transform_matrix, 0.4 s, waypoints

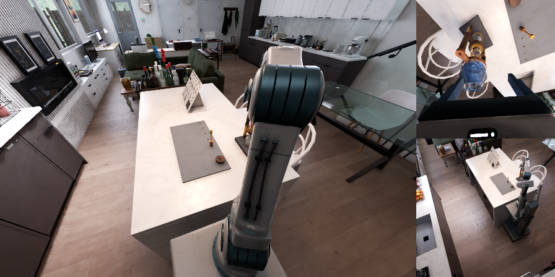R 539 -316 384, 41 -19 -89, 41 91 -1, 102. Base. Head -19 42. Camera 1 124 714, 70 -24 -67, -32 -95 0
matrix: -0.813 0.414 0.410 0.539 0.366 0.910 -0.193 -0.316 -0.453 -0.006 -0.891 0.384; gripper: 0.102
base: 0.000 0.000 0.000
head: -0.329 0.740

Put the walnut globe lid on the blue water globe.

matrix: -0.885 0.194 0.423 0.521 0.172 0.981 -0.090 -0.246 -0.432 -0.007 -0.902 0.314; gripper: 0.096
base: 0.000 0.000 0.001
